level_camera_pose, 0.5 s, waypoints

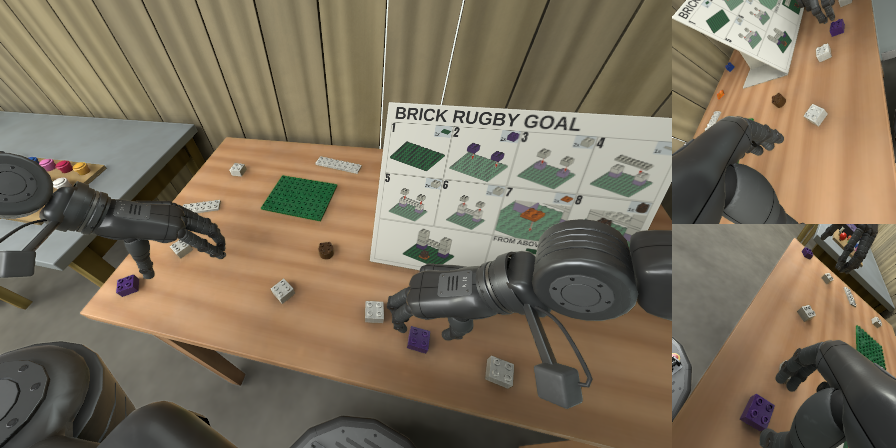R 103 436 158, 0 100 1, -95 -1 31, 49, tips 15 15 124, 24 79 125, 6 79 125, -10 40 66, -21 40 59. L -285 386 262, 0 100 0, -94 0 -33, 96, tips 15 12 123, 21 -106 124, 4 -106 125, -13 -107 122, -28 -104 102. Base. Camera 502, -6 76 65, 100 7 0
R526609290500600501405499531049t500500500i500500500m500500500r500500500l500500500 L429597315500600500406500467096t500500500i500500500m500500500r500500500l500500500 B500500500

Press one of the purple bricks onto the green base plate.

R525618290501600500405501531044t500504500i500497500m500497500
